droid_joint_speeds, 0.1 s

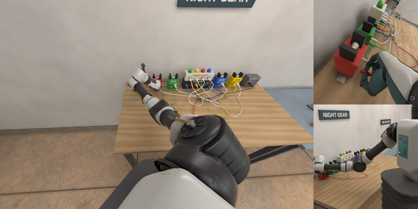R joints 39 26 50 -19 -97 124, 472 -588 36, 21 -21 -96, -74 -67 -2, 1, tips 19 35 106, 19 56 108, 6 45 63, -10 43 56, -22 42 51. Torso joints 378. Base. Head -51 49. Camera 49 -65 627, 40 -51 -76, -78 -62 1

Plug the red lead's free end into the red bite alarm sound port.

[0.00, 0.00, 0.00, 0.00, 0.00, 0.00, 1.00, -0.006, 0.010, -0.011, -0.004, -0.010, -0.019, 0.000, 0.000, 0.000, 0.000, 0.000, 0.000, 0.000, 0.000, 0.000, 0.000, 0.000, 0.000, 0.00, 0.00, 0.00]
